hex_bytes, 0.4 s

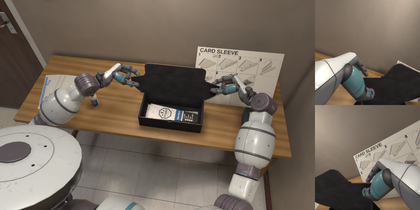R 252 893 755, -85 46 27, 31 1 95, 9, tips 22 39 153, 23 81 155, 8 54 93. L -134 887 816, 88 48 -1, -2 0 -100, 29, tips 21 -21 154, 22 -87 155, 9 -54 92. Base. Camera 1082, -2 81 59, 100 3 0

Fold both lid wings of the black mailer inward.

800800800800800800FFF8038498008027D8801800800800800800800800800800D987FD7AA80080C84C801800800800800800800
